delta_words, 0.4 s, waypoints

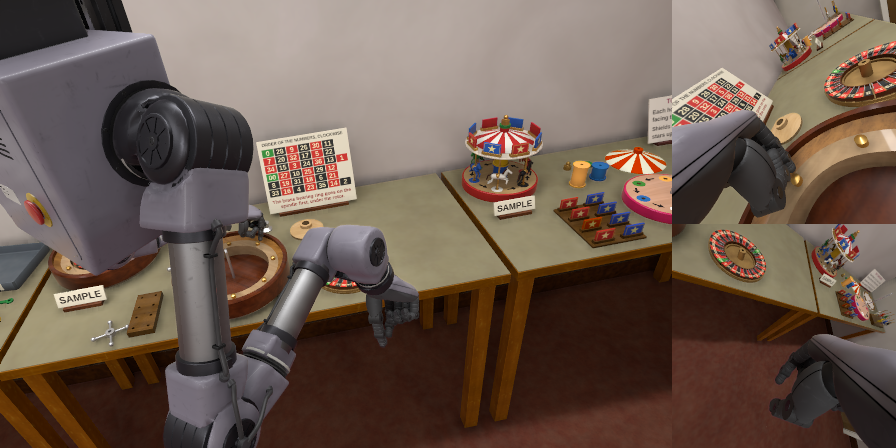R 28 648 563, -2 93 -38, 52 33 79, 10, tips 15 29 124, 22 64 126, 5 44 74, -11 40 66, -27 38 59. L -327 807 1132, 12 99 10, -77 15 -62, 0, tips 21 -44 80, 20 -45 124, 5 -43 74, -11 -40 67, -27 -38 59. Base. Camera 879, -6 57 82, 99 10 0

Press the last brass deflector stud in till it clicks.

R down 1 tipaway 0 L left 4 up 16 near 9 tipaway 0i500498501 B500500500
